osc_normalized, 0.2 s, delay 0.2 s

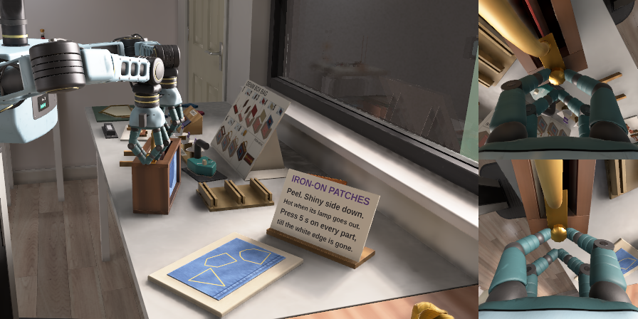R 407 -124 164, 0 1 -100, 99 -12 0, 15, tips 18 -15 130, 19 17 131, -19 4 130, -19 -5 130. L 428 124 163, 0 -1 -100, -89 45 -1, 15, tips 18 14 129, 19 -17 130, -19 -4 130, -19 5 130. Base. Camera 598 -1445 603, 3 95 -32, 100 -2 3

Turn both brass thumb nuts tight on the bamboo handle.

[0.000, 0.000, 0.000, 0.000, 0.000, 0.000, 1.00, -0.002, -0.001, 0.008, 0.000, -0.003, -0.008, 0.000, 0.000, 0.000, 0.000, 0.000, 0.000, 0.000, 0.000, 0.000, 0.000, 0.000, 0.000, 1.00, 0.000, 0.000, 0.000, 0.000, 0.000, 0.000, 0.000, 0.000, 0.000, 0.000, 0.000, 0.000, 0.000, 0.000, 0.000]
